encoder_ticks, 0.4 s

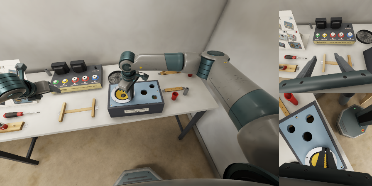R joints 75 17 -89 98 -105 88 -154, 565 -5 135, 0 0 -100, -82 57 0, 8. L joints 59 72 -70 127 -137 75 72, 585 425 211, 56 14 -82, 24 -97 0, 78. Torso joints 806. Base. Camera 130 -6 724, 61 -7 -79, -11 -99 0
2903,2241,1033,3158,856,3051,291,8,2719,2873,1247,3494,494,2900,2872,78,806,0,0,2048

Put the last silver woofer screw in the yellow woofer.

2862,2238,1087,3156,823,3099,869,0,2720,2873,1248,3494,496,2901,2871,78,804,0,0,2048
